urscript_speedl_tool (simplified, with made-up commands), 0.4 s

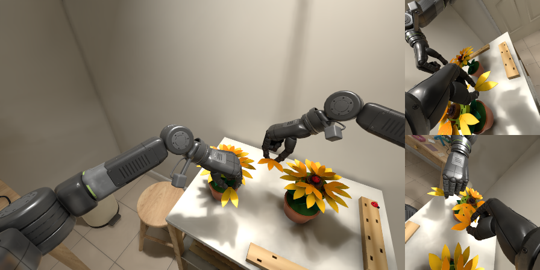R 209 414 393, -9 99 -10, -89 -4 45, 2, tips 15 34 124, 16 58 125, 6 44 72, -10 41 64, -21 39 58. L 80 465 333, 22 97 7, -97 21 13, 3, tips 15 -34 124, 16 -59 125, 7 -44 72, -10 -41 64, -21 -39 57. Base. Head -16 39. Camera 1465, 0 64 77, 100 0 0

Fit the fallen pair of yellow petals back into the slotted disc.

right: speedl(in_tool([-0.001, 0.000, 0.000, 0.00, 0.00, 0.00]), a=5)
right: rq_move(255)
right: set_thumb([0.000, 0.000, 0.000])
right: set_index([0.000, 0.000, 0.000])
right: set_middle([0.000, 0.000, 0.000])
right: set_ring([0.000, 0.000, 0.000])
right: set_little([0.000, 0.000, 0.000])
left: speedl(in_tool([-0.152, 0.023, -0.029, -0.37, 0.12, -0.10]), a=5)
left: rq_move(252)
left: set_thumb([0.000, 0.000, 0.000])
left: set_index([0.000, 0.000, 0.000])
left: set_middle([0.000, 0.000, 0.000])
left: set_ring([0.000, 0.000, 0.000])
left: set_little([0.000, 0.000, 0.000])
set_base([0.000, 0.000, 0.000])
set_head([0.00, 0.00])
